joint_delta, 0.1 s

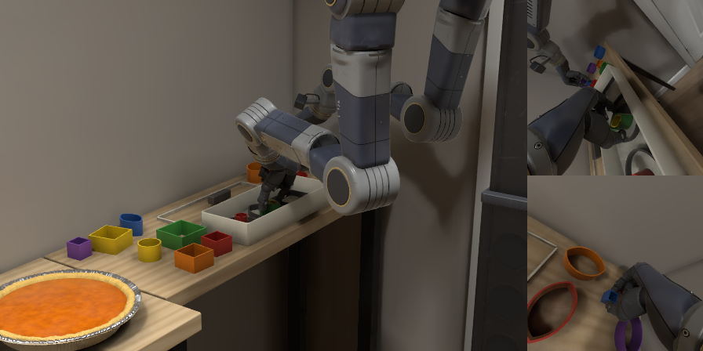R joints -8 17 32 77 1 -56 -17, 539 -313 32, 0 0 -100, 99 -15 0, 9, tips 15 29 124, 16 61 126, 7 44 70, -10 40 62, -21 39 56. L joints -37 4 15 88 30 -63 -82, 414 -28 36, 34 -1 -94, 2 100 -1, 23, tips 15 -21 125, 15 -73 125, 7 -43 73, -10 -40 62, -21 -39 57. Torso joints 744. Base. Camera -519 1290 611, 56 -77 -31, -81 -58 -1

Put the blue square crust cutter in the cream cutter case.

R500505497536498462503491t501511497i501489497m500500498r500500497l500500499 L503506499532491467519500t500500500i500500500m500500501r500500502l500500502 B500500500
